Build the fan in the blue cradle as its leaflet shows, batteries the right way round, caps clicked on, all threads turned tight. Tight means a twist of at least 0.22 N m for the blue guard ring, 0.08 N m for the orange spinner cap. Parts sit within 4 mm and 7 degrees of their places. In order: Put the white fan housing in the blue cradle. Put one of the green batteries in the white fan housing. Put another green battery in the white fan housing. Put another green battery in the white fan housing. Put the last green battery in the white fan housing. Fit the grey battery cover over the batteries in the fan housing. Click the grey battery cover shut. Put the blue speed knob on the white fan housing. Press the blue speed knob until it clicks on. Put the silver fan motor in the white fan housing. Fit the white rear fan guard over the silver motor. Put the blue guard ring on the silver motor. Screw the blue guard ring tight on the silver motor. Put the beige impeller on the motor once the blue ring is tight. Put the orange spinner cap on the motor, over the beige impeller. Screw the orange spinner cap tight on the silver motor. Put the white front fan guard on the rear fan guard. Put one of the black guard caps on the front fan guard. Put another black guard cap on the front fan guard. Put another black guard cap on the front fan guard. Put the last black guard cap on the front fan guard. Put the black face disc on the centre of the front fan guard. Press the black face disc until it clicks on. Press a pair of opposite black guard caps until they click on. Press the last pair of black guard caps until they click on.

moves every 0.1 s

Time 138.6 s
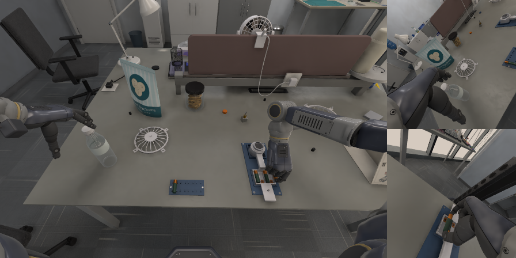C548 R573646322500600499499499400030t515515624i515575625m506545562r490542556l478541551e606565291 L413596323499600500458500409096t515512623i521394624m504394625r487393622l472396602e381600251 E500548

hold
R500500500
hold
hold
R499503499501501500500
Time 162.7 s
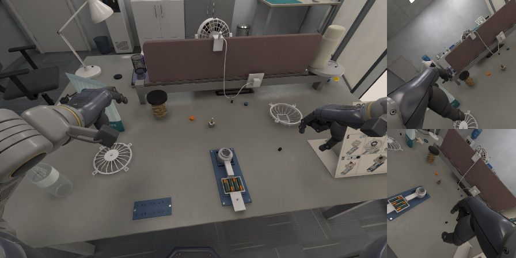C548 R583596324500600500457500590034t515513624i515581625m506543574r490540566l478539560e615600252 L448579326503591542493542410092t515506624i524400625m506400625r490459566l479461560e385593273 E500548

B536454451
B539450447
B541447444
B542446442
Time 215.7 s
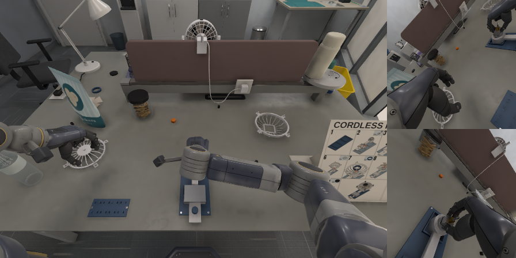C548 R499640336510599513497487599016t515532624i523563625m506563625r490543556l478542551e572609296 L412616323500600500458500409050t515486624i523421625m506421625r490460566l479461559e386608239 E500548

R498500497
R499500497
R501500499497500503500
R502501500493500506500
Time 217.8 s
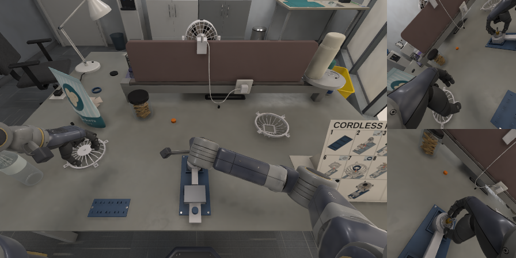C548 R499643336500600500497500600033t515524624i523572625m506570624r490540560l478540554e575611293 L412616323500600500458500409050t515486624i523421625m506421625r490460566l479461559e386608239 E500548

R501499499i500498500
R501495499t500500501m499500500r500500502l500500502
R501490499m500498500r500500502
R500483499r500500502
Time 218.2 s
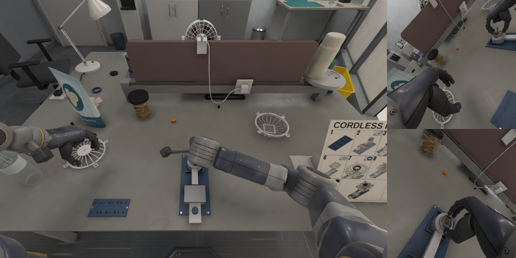C548 R499642336500600500497500600034t515523624i523571625m506573626r490540563l478539557e575610294 L412616323500600500458500409050t515486624i523421625m506421625r490460566l479461559e386608239 E500548

R500477499m500498500r500500502l501500502
R501475499r500500502
R501477500
R500485499e498491508
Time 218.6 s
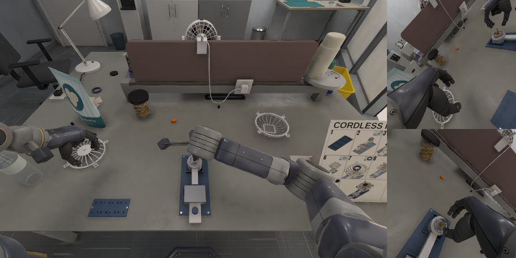C548 R499631336500600500497500600032t515523625i523570625m506571626r490540566l479539559e573607297 L412616323500600500458500409050t515486624i523421625m506421625r490460566l479461559e386608239 E500548

hold
hold
hold
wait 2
R502500500
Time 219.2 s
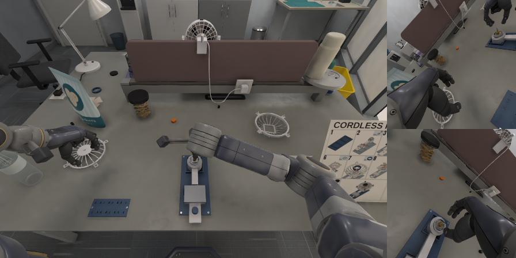C548 R499630336500600500497500600032t515523625i523570625m506571625r490540566l479539560e573605298 L412616323500600500458500409050t515486624i523421625m506421625r490460566l479461559e386608239 E500548

hold
hold
R501500499
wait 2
R517494506500507500500
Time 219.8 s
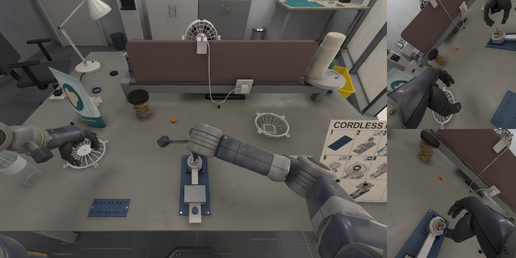C548 R500630337500600500498500600032t515523625i523570625m506571625r490540566l479539560e574605298 L412616323500600500458500409050t515486624i523421625m506421625r490460566l479461559e386608239 E500548

R535489513500513500500
R545490517500516500500
R549494519500518500500e520497491
R550496520500518500500e520496491
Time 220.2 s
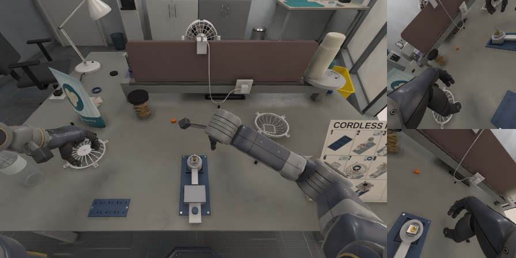C548 R520627345500600500523500597032t515523625i523570625m506571625r490540566l479539560e581605295 L412616323500600500458500409050t515486624i523421625m506421625r490460566l479461559e386608239 E500548

R550496519500518500500e518497491
R549496519500519500500e515498492
R549496519500519499500e513497494
R549496519500518499500e512496495
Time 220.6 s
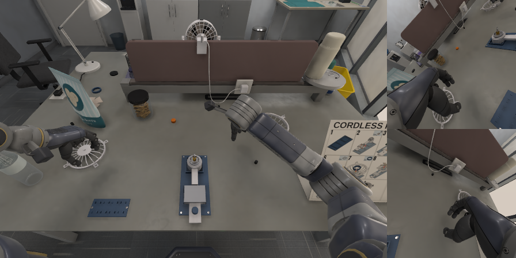C548 R541625354500600499550500587032t515523625i523570625m506571625r490540566l479539560e588604291 L412616323500600500458500409050t515486624i523421625m506421625r490460566l479461559e386608239 E500548

R549496519501518500500e511495496
R550495520501519500500e510493497
R549496520500519500500e507492500
R549499519500518500500e506492501
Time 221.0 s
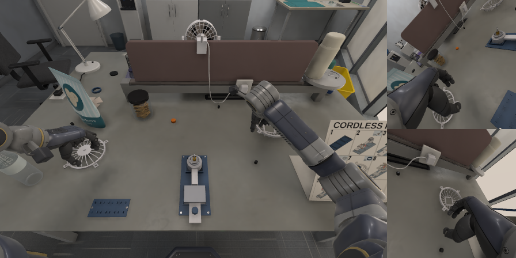C548 R562624363499600499572501569032t515523625i523570625m506571625r490540566l479539560e592601290 L412616323500600500458500409050t515486624i523421625m506421625r490460566l479461559e386608239 E500548

R549501519501518499500e505493501
R549503519501518499500e503492503
R549504519500518500500e501491505
R549505519500518500500e500489508
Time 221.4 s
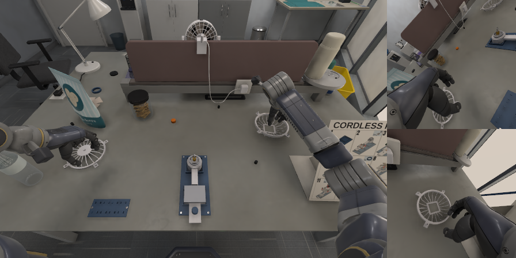C548 R584625372499600499588501547032t515523625i523570625m506571625r490540566l479539560e594598291 L411616323500600500458500409050t515486624i523421625m506421625r490460566l479461559e386608238 E500548

R549505519501519499500e498487511
R548505519501519499500e495484514
R547504519501518499500
R541503516501515499500
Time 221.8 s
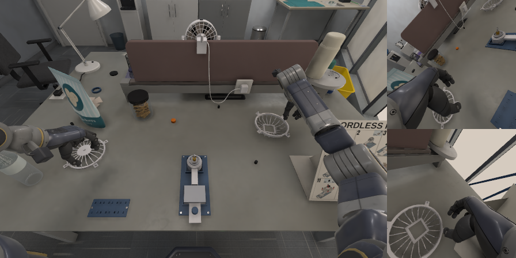C548 R605628380500600499598500521032t515523625i523570625m506571625r490540566l479539560e592591296 L411616323500600500458500409050t515486624i523421625m506421625r490460566l479461559e385608238 E500548

R532503513501512500500
R519505507501507500500
R507507503501503499500
R502505500
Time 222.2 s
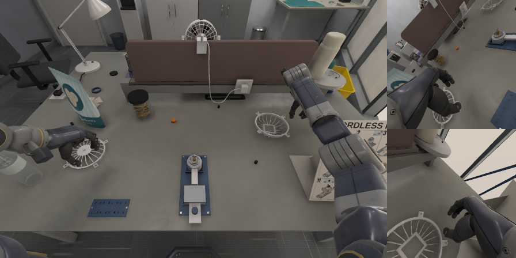C548 R612630383500600500599500512032t515523625i523570625m506571625r490540566l479539560e589587301 L411616323500600500458500409050t515486624i523421625m506421625r490460566l479461559e385608238 E500548

R500502499
hold
hold
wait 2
R499499499
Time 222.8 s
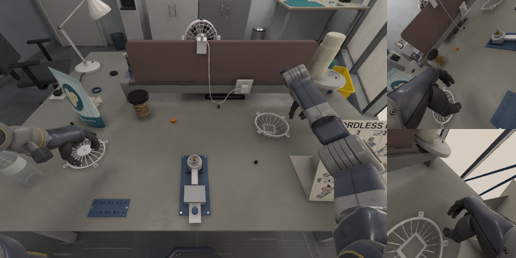C548 R612631383500600500599500512032t515523625i523570625m506571625r490540566l479539560e589587301 L411616323500600500458500409050t515486624i523421625m506421625r490460566l479461559e385608238 E500548

R498499499
hold
hold
hold
B503500500
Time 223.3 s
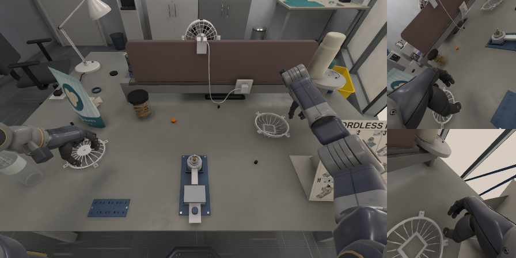C548 R612631383500600500599500512032t515523625i523570625m506571625r490540566l479539560e588587301 L411616323500600500458500409050t515486624i523421625m506421625r490460566l479461559e385608238 E500548

B512500500
B521500501
B521500501
R500501502 B512500501
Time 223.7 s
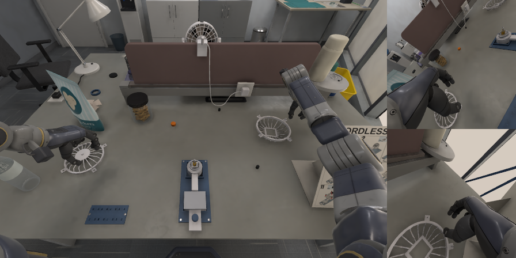C548 R612630384500600500599500512032t515523625i523570625m506571625r490540566l479539560e588587303 L411616324500600500458500409050t515486624i523421625m506421625r490460566l479461559e385608240 E500548

hold
hold
hold
hold
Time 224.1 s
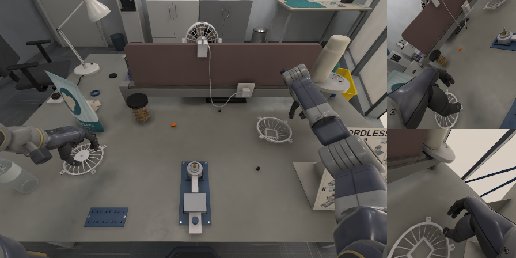C548 R612630383500600501599500512032t515523625i523570625m506571625r490540566l479539560e589587301 L411615323500600501458501409050t515486624i523421625m506421625r490460566l479461559e385608239 E500548

hold
hold
hold
hold
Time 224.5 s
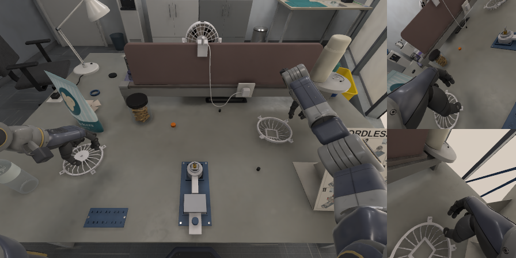C548 R612630383500600500599500512032t515523625i523570625m506571625r490540566l479539560e588587300 L412616323500600500458500409050t515486624i523421625m506421625r490460566l479461559e385608238 E500548

hold
R500509499
R499519499
R499520498
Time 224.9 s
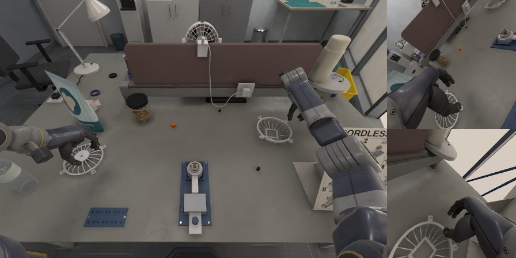C548 R612634383500600500599500512032t515523625i523570625m506571625r490540566l479539560e588589300 L411616323500600500458500409050t515486624i523421625m506421625r490460566l479461559e385608238 E500548

R500515498
R501510499500499500500
R500506499
R500503498
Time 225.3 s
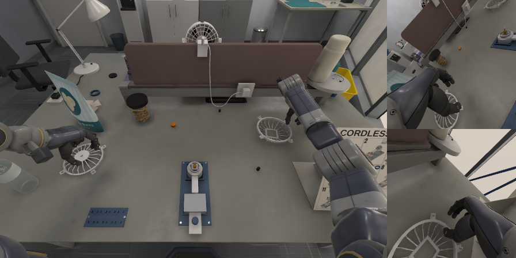C548 R612639383500600500599500513032t515523625i523570625m506571625r490540566l479539560e587591300 L411616323500600500458500409050t515486624i523421625m506421625r490460566l479461559e385608238 E500548

hold
hold
hold
hold
R500509500
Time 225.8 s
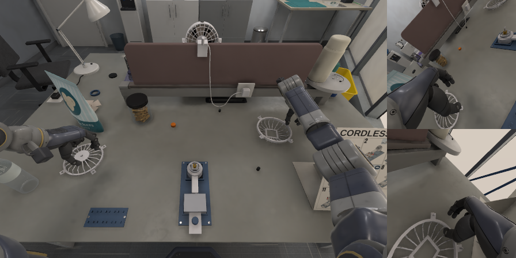C548 R612640383500600500599500513032t515523625i523570625m506571625r490540566l479539560e587591300 L411616323500600500458500409050t515486624i523421625m506421625r490460566l479461559e385608238 E500548

R500517500
R500518499
R500514499
R500510499
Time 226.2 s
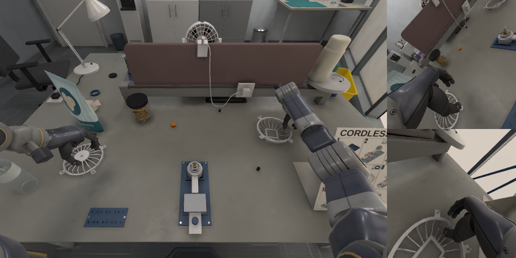C548 R612648383500600500599500513032t515523625i523570625m506571625r490540566l479539560e585593300 L411616323500600500458500409050t515486624i523421625m506421625r490460566l479461559e385608238 E500548

R500506499
hold
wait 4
R501499499
hold
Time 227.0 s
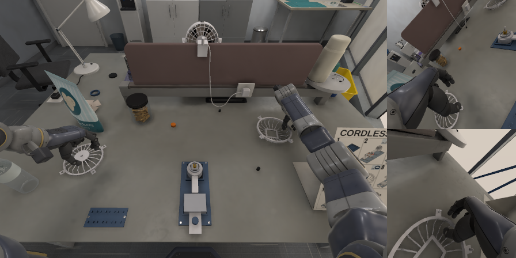C548 R612649383500600500599500513032t515523625i523570625m506571625r490540566l479539560e584593300 L411616323500600500458500409050t515486624i523421625m506421625r490460566l479461559e385608238 E500548

hold
hold
Rt500506500i501496501m500495500
hold
Rt500506500i500496500m500495500
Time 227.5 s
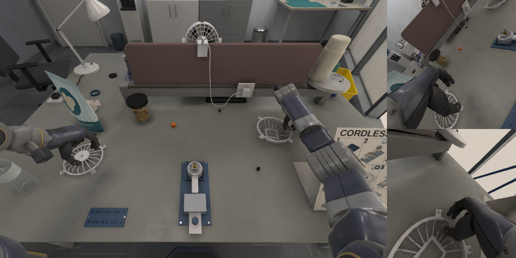C548 R612649383500600500599500513024t515528625i524567626m506566626r490540566l479539560e584593300 L411616323500600500458500409050t515486624i523421625m506421625r490460566l479461559e385608238 E500548

Rt500505500i500493500m500495500
Rt500505500i500493500m500495500
Rt500505500i500494500m500495500
Rt500505500i500493500m500494500
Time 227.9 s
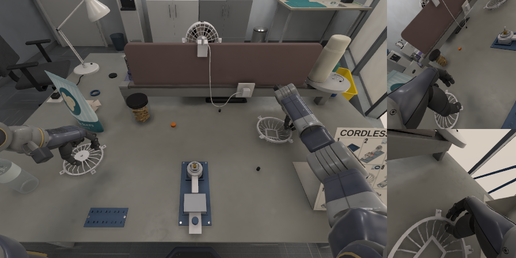C548 R612649383500600500599500513013t515533625i524561626m506561626r490540566l479539560e584593300 L411616323500600500458500409050t515486624i523421625m506421625r490460566l479461559e385608238 E500548

Rt500505500i500493500m500494500
Rt500505500i500493500m500494500
Rt499506499i500494499m500494499
R500493498t500502499i499497499m500497499
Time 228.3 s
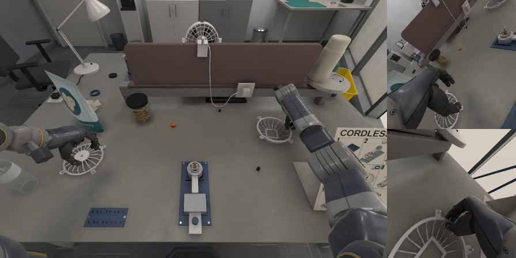C548 R612649383500600500599500513001t515537625i525554626m506554625r490540566l479539560e584593300 L411616323500600500458500409050t515486624i523421625m506421625r490460566l479461559e385608238 E500548

R500482498t501515494i497491496m500494496r500500499l500500499
R500471499t503529486i496485493m499489493r500500497l500500497
R498463499t506539478i495480490m499485490
R490463496500497500500t506538479i495481491m499485491r500500497e510490498
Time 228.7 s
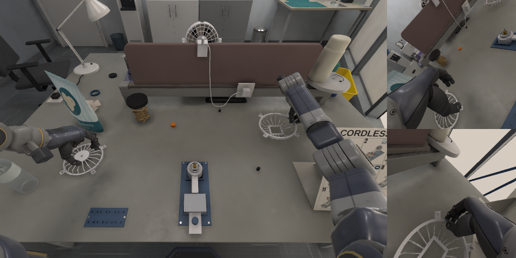C548 R611636383500600500599500513000t515539624i524552625m505552624r490540563l479539557e587591300 L411616323500600500458500409050t515486624i523421625m506421625r490460566l479461559e385608238 E500548

R476471491500490500500t506539478m500484491r500500497l501501498
R465482488500484500500t507540476i494479489m500483490l501501498
R459490486499482501500r500500497l501501498
R457495486499482501500r500500497l500500498
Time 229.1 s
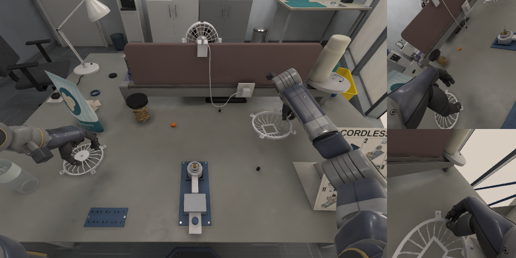C548 R598629379500600500595499533000t515540624i524553625m505553624r490540561l479540555e592594295 L411616323500600500458500409050t515486624i523421625m506421625r490460566l479461559e385608238 E500548

R456497486500481500500l500500498e503512490
R456497486500481500500r500501497l500500498e503510491
R457497485499481501500e500509494
R457497486499481501500m500483490l500501498e498508496
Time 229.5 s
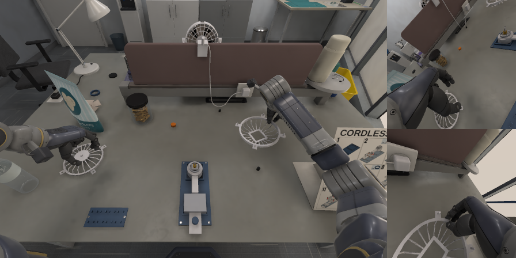C548 R577627372501600500579499561000t515540624i524552625m505553624r490541557l479540552e593599291 L412616323500600500458500409050t515486624i523421625m506421625r490460566l479461559e385608238 E500548

R457497486500482501500e498506497
R457497486500482501500i494478489r500501499
R457496486499481500500
R457496486499481500500
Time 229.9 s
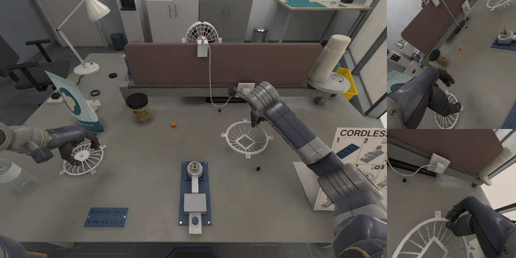C548 R557626366501600500559499581000t515540624i524553626m506553624r490542556l478541551e592602290 L412616323500600500458500409050t515486624i523421625m506421625r490460566l479461559e385608239 E500548

R457497486500482501500e494502503
R457497486500482501500e494501504
R457496486500481500500e493500506
R457496486500481500500e491500507
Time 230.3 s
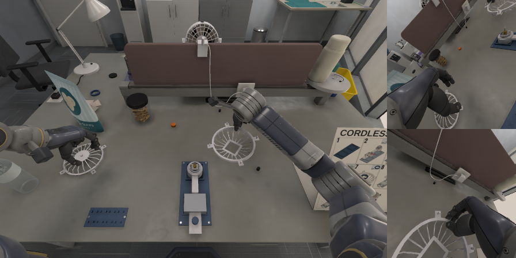C548 R538625361501600501534499594000t515540624i523553626m506553624r490542556l478541551e589603292 L412616323500600500458500409050t515486624i523421625m506421625r490460566l479461559e386608238 E500548

R458496486500482501500e490499508
R457497486499482501500e489498509
R457496486499481500500e488497510
R458496486500481500500e487497510
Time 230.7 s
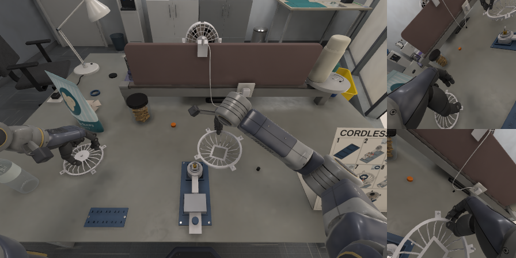C548 R519623355501600500507500600000t515540624i523553626m506553624r490542556l478541551e584602295 L412616323500600500458500409050t515486624i523421625m506421625r490460566l479461559e386608238 E500548

R458496486500482501500e486497510
R458496486500482501500e484496511
R458496486500482501500e483495511
R462501487500483500500e484498509
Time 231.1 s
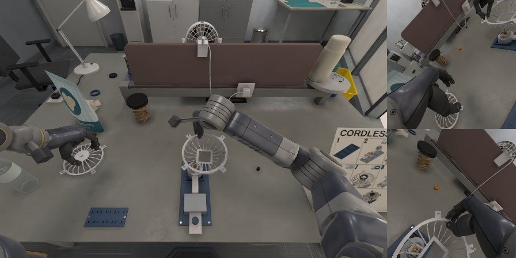C548 R501622349500600500479500598000t515540624i523553626m506553624r490542556l478541551e577600300 L412616323500600500458500409050t515486624i523421625m506421625r490460566l479461559e386608238 E500548

R469509489500486500500e487502504
R480517492500491501500e492506499
R491523496500496501500
R499523498i494477488r499501499
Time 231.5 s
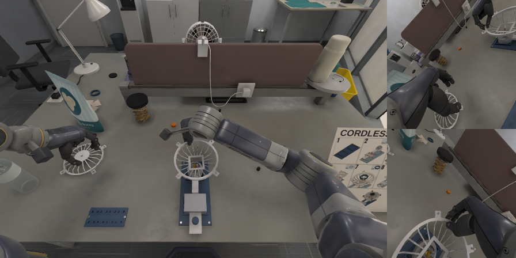C548 R493630346500600500468500595000t515540624i523553626m506553624r490542556l478541551e574602300 L412616323500600500458500409050t515486624i523421625m506421625r490460566l479461559e386608238 E500548

R501517499
R501509499
R501503499
hold
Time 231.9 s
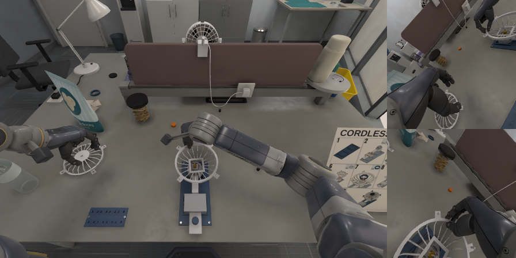C548 R493634346500600500468500595000t515540624i525552626m506553624r489543556l478541551e574605298 L412616323500600500458500409050t515486624i523421625m506421625r490460566l479461559e386608239 E500548

hold
hold
hold
R501499500498502501500
R502499501496504502500
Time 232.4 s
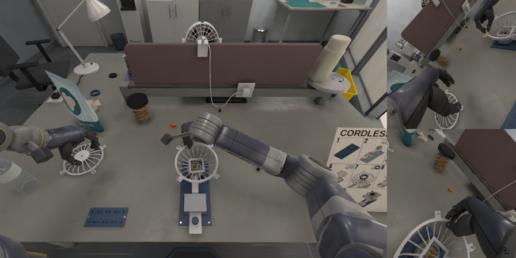C548 R493634346499600499470501595000t515540624i525552626m506553624r489543556l478541551e574605298 L412616323500600500458500409050t515486624i523421625m506421625r490460566l479461559e386608239 E500548

R502499501496504502500
R502499501497504502500
R501499500498503501500
R501500499499502501500
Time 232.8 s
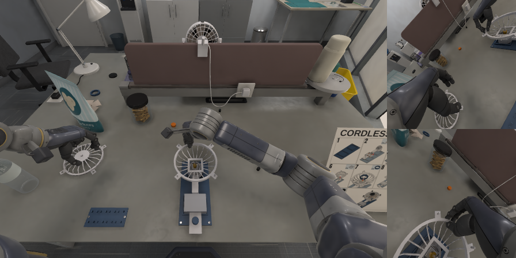C548 R493634347497600494475505597000t515540624i525552626m506553624r489543556l478541551e573605298 L412616323500600500458500409050t515486624i523421625m506421625r490460566l479461559e386608238 E500548

hold
R501499499500500500500
hold
hold
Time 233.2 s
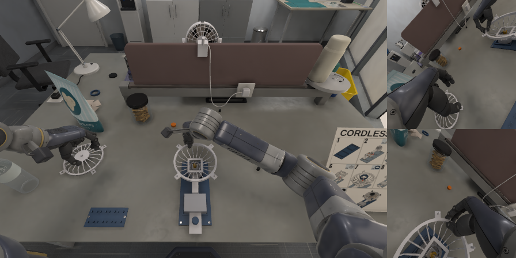C548 R493634347496600494475505597000t515540624i525552626m506553624r489543556l478541551e573606298 L412616323500600500458500409050t515486624i523421625m506421625r490460566l479461559e386608238 E500548

hold
R498504502496500496500
R495508504493500493500
R496507503495500494500m499484491
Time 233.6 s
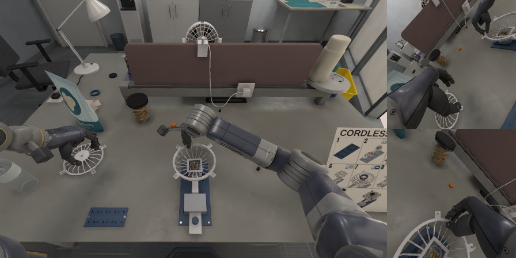C548 R492637348503599488476513596000t515540624i525552626m506553624r489543556l478541551e569603301 L412616323500600500458500409050t515486624i523421625m506421625r490460566l479461559e386608238 E500548

R499505500
R502504499
R502503498
R503501498
